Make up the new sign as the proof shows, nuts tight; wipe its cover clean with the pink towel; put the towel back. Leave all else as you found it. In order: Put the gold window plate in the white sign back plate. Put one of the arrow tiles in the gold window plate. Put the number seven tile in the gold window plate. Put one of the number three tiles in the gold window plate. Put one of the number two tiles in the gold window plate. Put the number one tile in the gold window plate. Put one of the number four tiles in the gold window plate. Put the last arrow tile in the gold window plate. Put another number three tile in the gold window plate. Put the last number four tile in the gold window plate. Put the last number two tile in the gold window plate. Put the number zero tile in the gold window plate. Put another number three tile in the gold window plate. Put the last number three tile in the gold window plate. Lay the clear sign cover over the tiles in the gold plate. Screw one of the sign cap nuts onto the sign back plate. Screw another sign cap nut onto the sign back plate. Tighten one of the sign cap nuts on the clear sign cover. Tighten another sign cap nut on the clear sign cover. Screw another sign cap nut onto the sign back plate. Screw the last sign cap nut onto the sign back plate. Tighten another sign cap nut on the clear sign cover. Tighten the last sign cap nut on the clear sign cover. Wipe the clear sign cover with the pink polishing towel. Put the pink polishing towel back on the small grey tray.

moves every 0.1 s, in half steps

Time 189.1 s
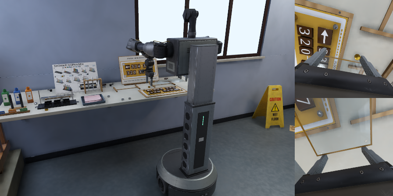C520 R596645796502600501465500594105e647545793 L502645761498600500465499594105e466545726

R460498425 L484496431
R460498425e466498501 L484496433
R460496422e463500501 L483496432
R462496423 L484496433
R460496425 L484498433
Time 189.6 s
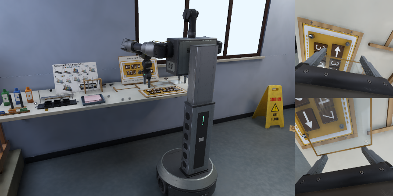C520 R590645779502600501465500594105e640545793 L496645744498600500465499594105e454544716

R462502429 L486502438
R464504436 L488504444
R468504444 L492504453
R473504453 L496504461
R477504461 L498504470
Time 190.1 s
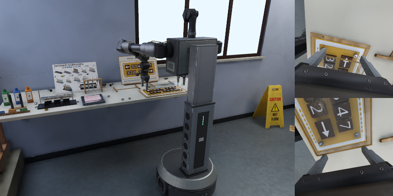C520 R585647767502600501465500594105e630548792 L491646731499600500465499594105e447545708

R480506471 L502506478
R482506478 L506506487
R486504486 L508506493
R486502492
R488500496 L512500504
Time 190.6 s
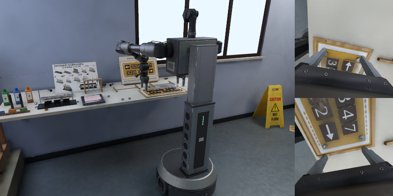C520 R584649764502600500465500594105e627550792 L490648728499600500465500594105e444547705

hold
hold
hold
R488500496 L512498504
R488502496 L512500504
R490506497 L512506504
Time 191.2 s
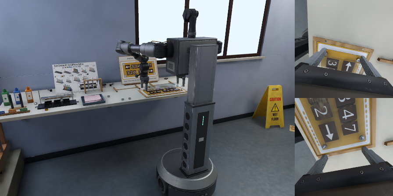C520 R584649764502600500465500594105e627551792 L490649728498600500465500594105e445547705

R491510495 L512510504501500496500
R491516495 L513514503
R491518495 L513516503
R490516497 L512516504
R490514497 L512514504
